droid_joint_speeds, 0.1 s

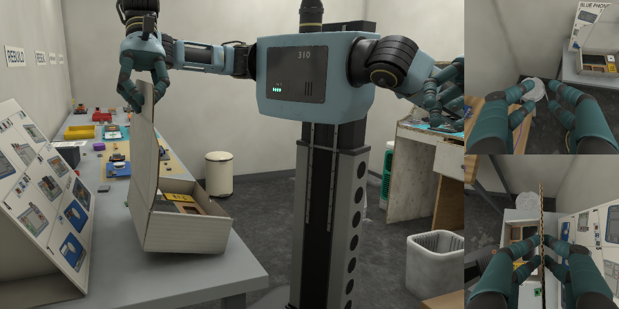R joints 95 24 -75 81 91 -77 78, 574 2 1093, 28 42 -86, 92 -38 12, 0, tips 18 -6 130, 19 6 130, -19 6 130, -19 -6 130. L joints -47 37 87 139 101 -79 74, 327 429 1095, 79 -22 -57, -27 -96 0, 20, tips 19 18 131, 19 -18 131, -19 -18 131, -19 18 131. Torso joints 675. Base. Camera 906 578 1166, -67 -69 -26, -72 70 0

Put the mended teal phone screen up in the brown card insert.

[-0.09, -0.10, 0.05, -0.39, 0.13, -0.04, -0.27, 1.00, 0.000, 0.000, 0.000, 0.000, 0.000, 0.000, 0.000, 0.000, 0.000, 0.000, 0.000, 0.000, 0.00, 0.00, 0.00, 0.00, 0.00, 0.00, 0.00, 0.83, 0.000, 0.000, 0.000, 0.000, 0.000, 0.000, 0.000, 0.000, 0.000, 0.000, 0.000, 0.000, 0.000, 0.000, 0.000, 0.00]
